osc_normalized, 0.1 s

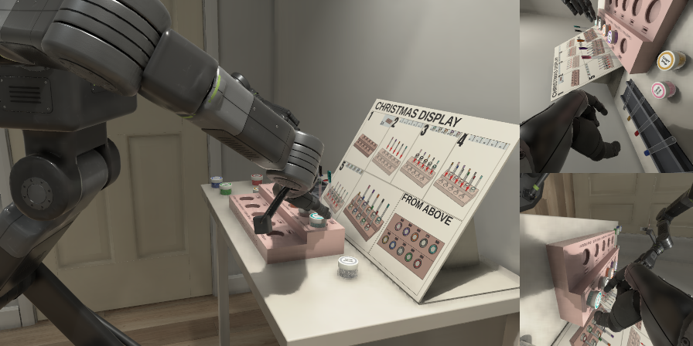R 488 -59 84, 56 53 -64, -69 72 0, 23, tips 14 20 125, 15 72 126, 7 45 63, -10 43 56, -22 41 51. L 424 327 128, 63 37 -68, -50 87 2, 34, tips 15 -14 125, 15 -82 125, 7 -43 74, -10 -40 66, -22 -39 59. Base. Camera 488 -840 367, -13 96 -26, 99 13 0

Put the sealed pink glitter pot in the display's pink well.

[0.009, -0.077, 0.092, 0.015, -0.019, -0.019, 0.47, 0.006, 0.001, 0.000, 0.000, 0.000, 0.000, 0.000, 0.000, 0.000, 0.000, 0.010, 0.009, 0.006, -0.008, 0.021, -0.056, -0.060, -0.066, -0.031, 0.058, -0.072, 0.38, 0.000, -0.050, -0.007, 0.000, 0.049, -0.001, 0.000, 0.000, -0.013, 0.000, 0.000, -0.013, 0.004, -0.001, -0.010, 0.000, 0.000, 0.000]
